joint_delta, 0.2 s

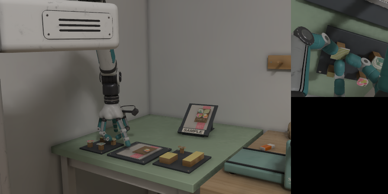R joints -47 84 58 0 37 -112, 490 467 28, 0 0 -100, -94 35 0, 19, tips 0 -17 133, 106 -34 135, 11 15 133, -10 14 133, -106 -35 135. Torso joints 863. Base. Camera -152 -584 404, 60 78 -17, 79 -61 -2

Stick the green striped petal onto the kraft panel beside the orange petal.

R500498504500498500485t500503498i496501503m498497498r502499499l500500499 B500500500
